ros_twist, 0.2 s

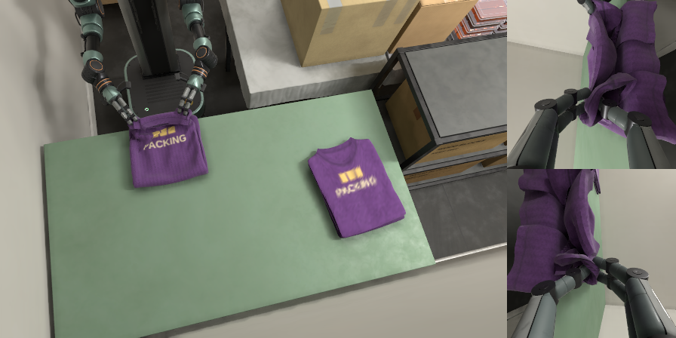R 533 -111 72, 87 45 -21, 23 0 97, 3, tips 0 -10 144, 12 9 145, -12 11 146. L 532 79 71, 81 -55 -19, -23 -1 -97, 3, tips 0 10 144, 12 -9 145, -12 -10 146. Base. Camera 1227 83 1364, -30 15 -94, 23 97 8

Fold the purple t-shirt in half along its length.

right_twist: {linear: {x: -0.026, y: 0.004, z: -0.055}, angular: {x: -0.03, y: -0.15, z: -0.04}}
right_gripper: {position: 0.000}
right_thumb: {thumb_x: 0.000, thumb_y: 0.000, thumb_z: 0.000}
right_index: {index_x: 0.000, index_y: 0.000, index_z: 0.000}
right_middle: {middle_x: 0.000, middle_y: 0.000, middle_z: 0.000}
left_twist: {linear: {x: -0.026, y: -0.005, z: -0.055}, angular: {x: 0.00, y: -0.18, z: 0.00}}
left_gripper: {position: 0.000}
left_thumb: {thumb_x: 0.000, thumb_y: 0.000, thumb_z: 0.000}
left_index: {index_x: 0.000, index_y: 0.000, index_z: 0.000}
left_middle: {middle_x: 0.000, middle_y: 0.000, middle_z: 0.000}
cmd_vel: {linear: {x: 0.000, y: 0.000}, angular: {z: 0.00}}
